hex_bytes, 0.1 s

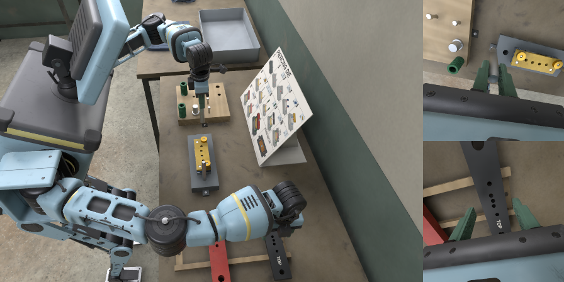R 188 869 394, 0 100 0, 99 0 11, 66. L -45 748 863, 0 100 0, 12 0 -99, 17. Base. Camera 1757, -1 75 67, 100 1 0

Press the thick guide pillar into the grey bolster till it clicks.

80080080080080080066B7CB8A4894800800800FFF800800800
